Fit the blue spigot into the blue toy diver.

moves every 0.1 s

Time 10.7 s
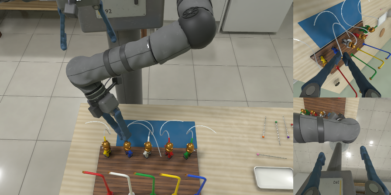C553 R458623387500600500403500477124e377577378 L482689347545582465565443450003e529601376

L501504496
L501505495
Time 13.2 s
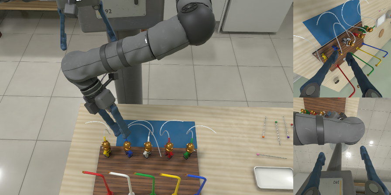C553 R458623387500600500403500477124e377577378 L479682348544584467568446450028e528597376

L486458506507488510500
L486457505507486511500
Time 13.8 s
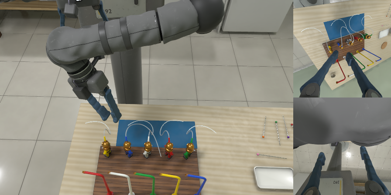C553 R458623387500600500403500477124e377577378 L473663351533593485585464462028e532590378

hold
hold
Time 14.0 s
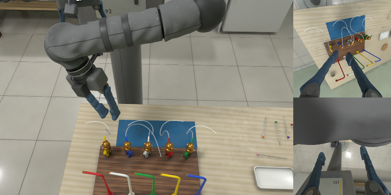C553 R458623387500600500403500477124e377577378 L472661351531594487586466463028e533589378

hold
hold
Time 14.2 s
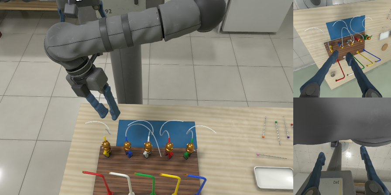C553 R458623387500600500403500477124e377577378 L472660351531594487586466463028e533589378

hold
hold
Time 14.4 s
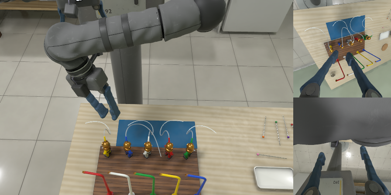C553 R458623387500600500403500477124e377577378 L472661351531594487586466463028e533589378

hold
hold
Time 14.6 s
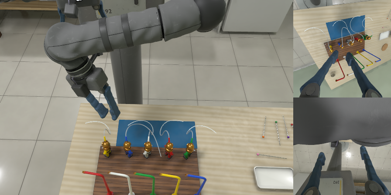C553 R458623387500600500403500477124e377577378 L472661351531594487586466463028e533589378

hold
hold
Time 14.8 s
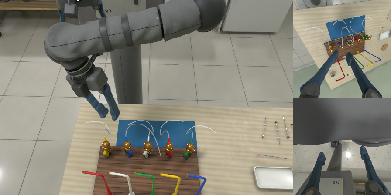C553 R458623387500600500403500477124e377577378 L472661351531594487586466463028e532589378

done
